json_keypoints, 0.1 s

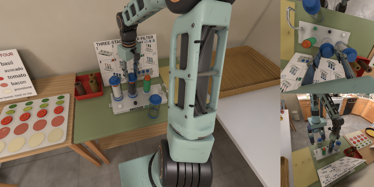R 520 23 215, 0 0 -100, -45 89 0, 53. Base. Head -15 52. Camera -7 115 715, 60 -16 -78, -26 -96 0
{"arm": {"points": [520.1, 22.7, 334.8, 536.2, -9.8, 214.8, 503.4, 55.0, 214.8]}, "base": [0.0, 0.0, 0.000], "head": [-0.267, 0.900]}

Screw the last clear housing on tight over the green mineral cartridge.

{"arm": {"points": [520.0, 22.7, 347.8, 546.8, -1.8, 227.8, 492.9, 47.0, 227.8]}, "head": [-0.266, 0.899]}
